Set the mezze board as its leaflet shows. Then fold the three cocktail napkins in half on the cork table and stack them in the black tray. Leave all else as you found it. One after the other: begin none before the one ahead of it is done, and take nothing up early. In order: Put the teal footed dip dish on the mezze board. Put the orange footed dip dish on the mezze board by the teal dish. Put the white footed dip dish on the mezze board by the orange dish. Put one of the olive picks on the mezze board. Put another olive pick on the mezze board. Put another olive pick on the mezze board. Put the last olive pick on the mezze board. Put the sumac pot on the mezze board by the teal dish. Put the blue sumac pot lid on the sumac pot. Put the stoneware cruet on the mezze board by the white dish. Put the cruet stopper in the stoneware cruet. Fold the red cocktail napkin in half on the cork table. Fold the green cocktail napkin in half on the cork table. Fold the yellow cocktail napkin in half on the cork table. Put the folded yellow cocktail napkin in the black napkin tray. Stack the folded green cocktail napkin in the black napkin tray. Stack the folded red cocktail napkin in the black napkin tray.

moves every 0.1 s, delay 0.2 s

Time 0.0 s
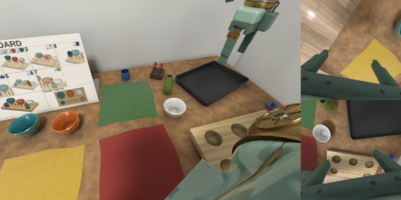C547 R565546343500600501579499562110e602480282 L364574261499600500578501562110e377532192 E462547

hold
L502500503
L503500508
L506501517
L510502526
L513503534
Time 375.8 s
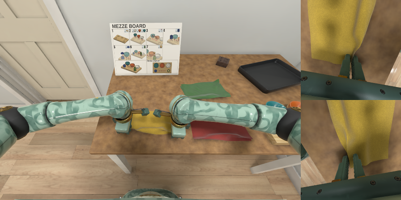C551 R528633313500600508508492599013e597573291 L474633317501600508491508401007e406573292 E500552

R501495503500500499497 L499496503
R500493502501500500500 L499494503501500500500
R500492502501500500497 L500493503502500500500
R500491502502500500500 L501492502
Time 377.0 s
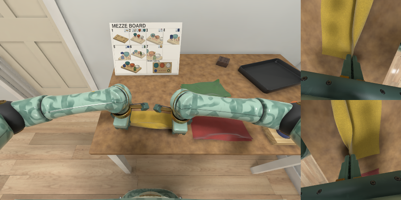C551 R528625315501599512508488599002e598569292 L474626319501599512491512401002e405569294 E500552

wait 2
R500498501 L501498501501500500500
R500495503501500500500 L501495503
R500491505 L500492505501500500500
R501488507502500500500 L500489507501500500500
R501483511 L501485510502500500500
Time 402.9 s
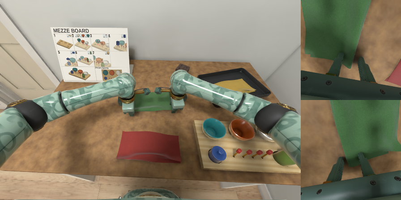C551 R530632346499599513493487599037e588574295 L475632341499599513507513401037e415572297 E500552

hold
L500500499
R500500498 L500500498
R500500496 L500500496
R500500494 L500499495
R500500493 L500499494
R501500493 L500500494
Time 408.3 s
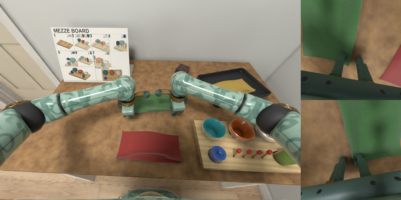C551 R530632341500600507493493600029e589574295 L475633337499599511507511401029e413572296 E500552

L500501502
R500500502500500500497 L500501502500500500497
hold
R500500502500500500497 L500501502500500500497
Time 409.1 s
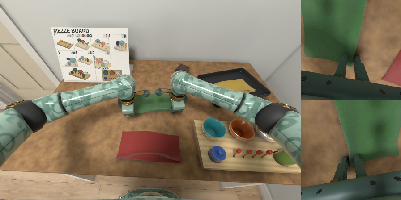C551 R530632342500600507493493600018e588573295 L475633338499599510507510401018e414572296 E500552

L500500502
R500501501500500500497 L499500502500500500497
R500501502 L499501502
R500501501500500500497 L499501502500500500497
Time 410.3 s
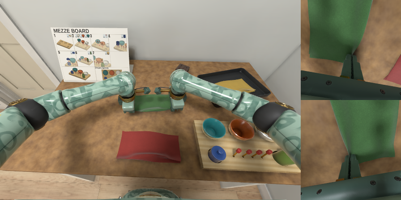C551 R530632344500600507493493600002e587573296 L475632341499600509507510401002e415572298 E500552

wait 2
R500500502 L498505501
R500498502501500500500 L498503501
R500496502 L498500501
R500493501501500500500 L498497501
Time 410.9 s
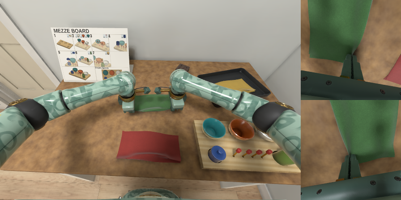C551 R530632344500600507493493600002e586573296 L475632341499600509507509401002e415571298 E500552

R500491502502500500500 L499493502
R500490502 L500490502501500500500
R500490502502500500500 L500489502502500500500
R500490502 L500490502
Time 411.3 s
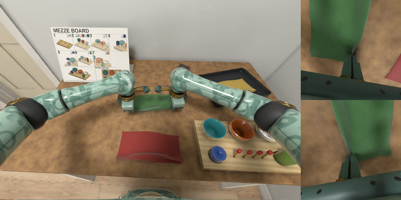C551 R530630345500600509493491599002e588572296 L475630341499600509507509401002e415571298 E500552

R499491502501500501500 L500490502501500500500
R499492502501500501500 L500491502501500500500
R500494501501500500500 L500493501
R500496500 L500496500501500500500
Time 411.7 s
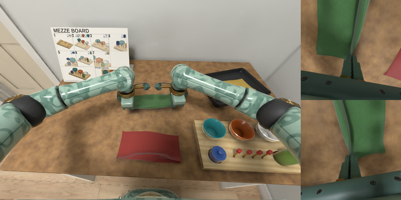C551 R530626346499599511493489599002e588570297 L475626342499599511507511401002e415569298 E500552

R500498500 L500498500
hold
hold
hold
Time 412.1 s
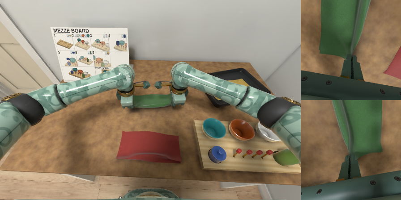C551 R530624346499599512493488599002e588570297 L475624343499599512507512401002e414568299 E500552

R500498501501500500500 L500498501
R500495503 L500495503501500500500
R500491505502500500500 L499491505
R499488508502500500500 L499488508502500500500
R499484511503501500500 L499485511503500500500
R498481514503501500500 L500482513503500501500
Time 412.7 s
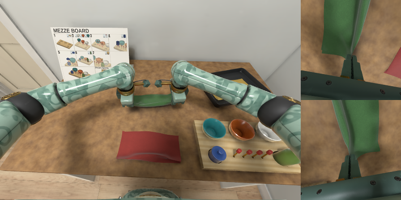C551 R530622348499599513493487599002e588569298 L475622344499599513507513401002e414567299 E500552

R498478515503500500500 L499479514503501501500
R498477516504500501500 L499477516504501500500
R499477516505500501500 L499476516505500500500
R499477517505500500500 L500476516505499500500
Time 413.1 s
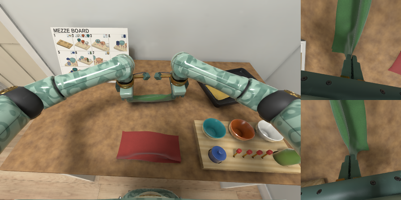C551 R529616352499599517494483598002e587565300 L475616349498599516507516402002e415563301 E500552

R499476518505499500500 L500476516505499500500
R498476518506499500500 L499477516506499501500
R499477516506499501500 L500476515506499501500
R501476515506499501500 L502475513506499500500
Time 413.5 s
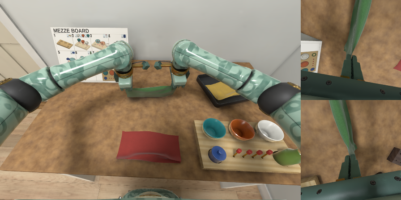C551 R529605361498597524493476597002e585560302 L474605356498597524507524403002e416558303 E500552

R505476515507498501500 L504475511507498500500
R506476514508497500500 L506476508508497501500
R507478511508497501500 L508478505508497501500
R507479509508497501500 L509480503508497501500
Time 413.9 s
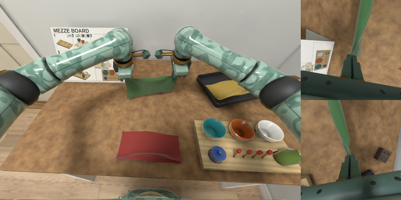C551 R529595367497595532492468594002e585556304 L475595362497595532509532406002e417553305 E500552

R507482507506497501500 L507483502506497501500
R505486506505498500500 L505486501505497501500
R503490504504498500500 L504490500
R502494502 L503494500502499500500
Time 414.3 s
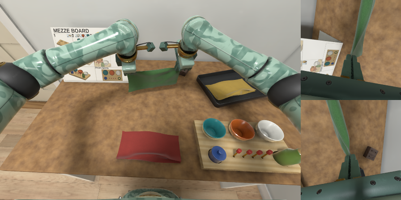C551 R532587372494591542488458590002e589554303 L478587364494591542512542410002e419549307 E500552

R502497501
hold
hold
hold
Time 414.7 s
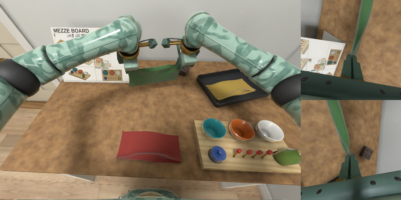C551 R533584373493589545486455588002e590553303 L480584365493589545514545412002e420547307 E500552

hold
hold
hold
hold
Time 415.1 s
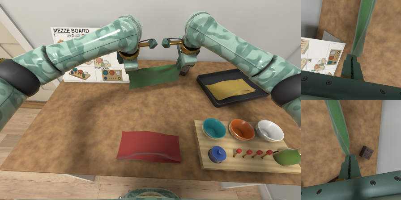C551 R533584373493589545487455588002e590553303 L480584365493589545514545412002e420547307 E500552

hold
hold
hold
hold
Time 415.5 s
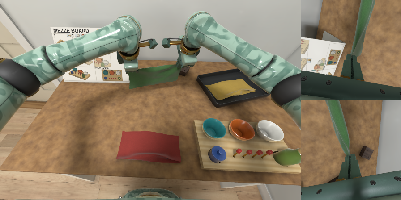C551 R533584373493589545487455588002e590553303 L480584365493589545514545412002e420547307 E500552

hold
hold
hold
B500497500
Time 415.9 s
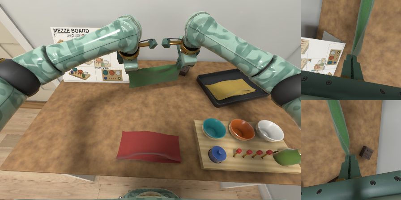C551 R533584373493589545486455588002e590553303 L480584365493589545514545412002e420547307 E500552

B500491500
B501482500
B502473500
B502464500
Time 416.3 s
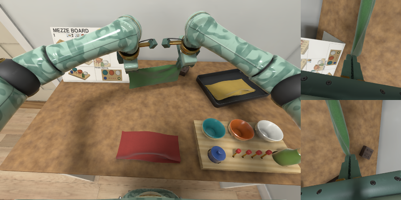C551 R533584373494589545486455588002e590553303 L480584365493589545514545412002e421547307 E500552

B502456500
R501499499 B502449500
B503444501
B503440501
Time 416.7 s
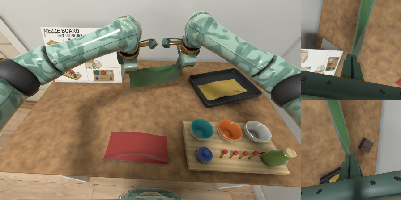C551 R533584373494589545486455588002e590553303 L480584365493589545514545412002e421547307 E500552

B503437500
B503436500
B503436500
B503437500
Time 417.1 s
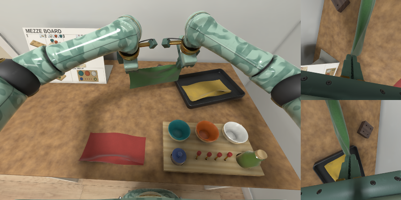C551 R533584373494589545486455588002e590553303 L480584365493589545514545412002e421547307 E500552

B503439500
B503443500
B503448500
B503454501
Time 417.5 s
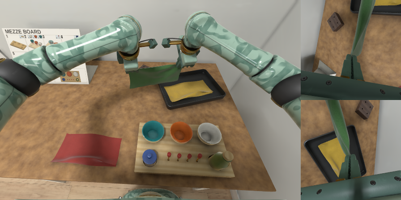C551 R533584373493589545487455588002e590553303 L479584365493589545514545412002e420547307 E500552

B502462501
B501470500
B501479500
B501488500
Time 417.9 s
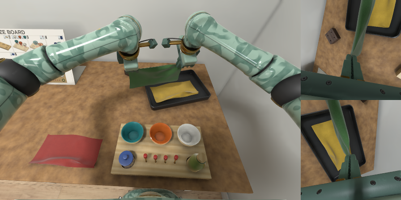C551 R533584373493589545487455588002e589553303 L479584365493589545514545412002e420547307 E500552

hold
hold
hold
hold
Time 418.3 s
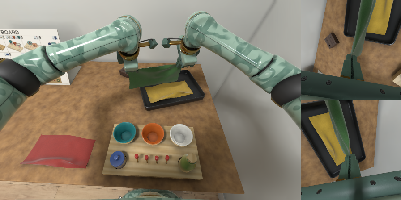C551 R533584373493589545487455588002e589553303 L479584365493589545514545412002e420547307 E500552

hold
hold
hold
hold
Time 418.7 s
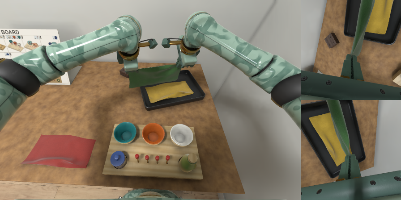C551 R533584373493589545487455588002e590553303 L479584365493589545514545412002e420547307 E500552

hold
hold
hold
hold
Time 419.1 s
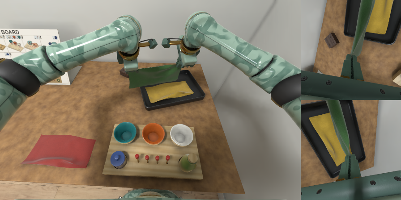C551 R533584373493589545487455588002e590553303 L480584365493589545514545412002e420547307 E500552

hold
hold
hold
R501500501 L501500501
R502500503 L503500502
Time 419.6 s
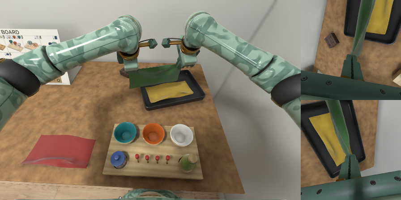C551 R533584373493589545487455588002e590553303 L480584365493589545514545412002e420547307 E500552

R504501505501499500500 L505501504501499500500
R506501507502499500500 L506501506502499500500
R509502510502499501500 L509502508502499501500
R510502513502498501500 L511503510502498501500
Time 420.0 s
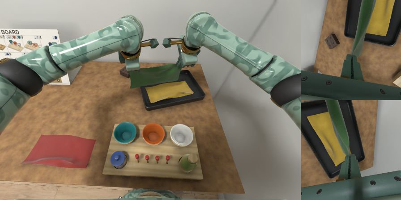C551 R535584375493589545486454588002e590553303 L481585366493589545515546412002e422547308 E500552

R512503515503498501500 L513503513503498500500
R513503517503498500500 L514503514503498500500
R513504518503498500500 L515503514503498500500
R513504518503498501500 L515504514503498501500
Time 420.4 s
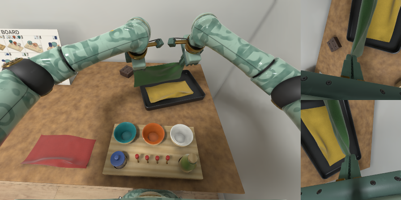C551 R539586381491587548484451586002e591555302 L486586371491587548516549414002e428548309 E500552

R514504518503498501500 L515505515503498501500
R514504518503498501500 L515505515504498501500
R512506518504498500500 L513507515504498500500
R510508517504498500500 L511509515504499500500
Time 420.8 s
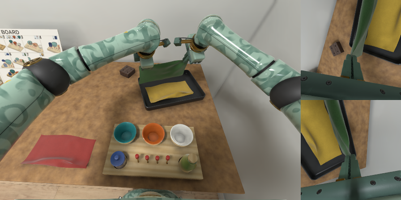C551 R545588389489586550482448584002e590556302 L492588378488585551518552417002e438548310 E500552

R508511517504499501500 L508512515504500500500
R506513516504500501500 L506513514504500501500
R503513514504500501500 L503513513503500501500
R502512511 L502512511503500500500
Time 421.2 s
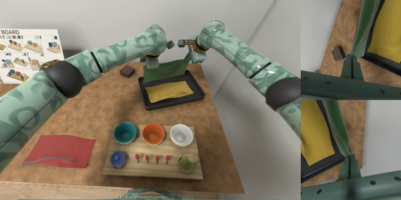C551 R549592396487583554481444581002e589557302 L496593384487583555519556420002e446549309 E500552

R502510509502500500500 L501510508503500500500
R501508507503500500500 L501508506
R500506505 L500506504
R500504503 L500504503501500500500
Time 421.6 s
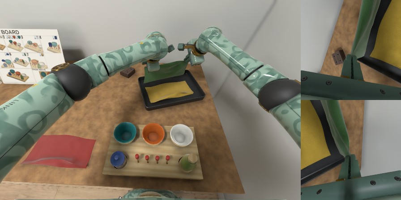C551 R550597401486581557481441579002e585559303 L497597389486580558519559422002e451551308 E500552

hold
hold
hold
hold
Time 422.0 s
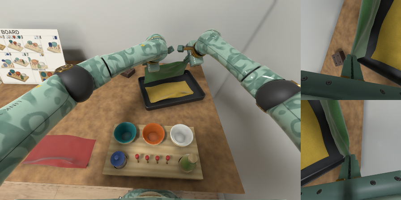C551 R550599402486580558481440578002e584559303 L497599390486580558519560422002e453552308 E500552

hold
hold
hold
hold
hold
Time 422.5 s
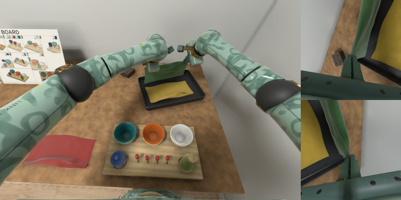C551 R550599402486580558481440578002e584559303 L497599390486580558519560422002e453552308 E500552

hold
hold
hold
hold
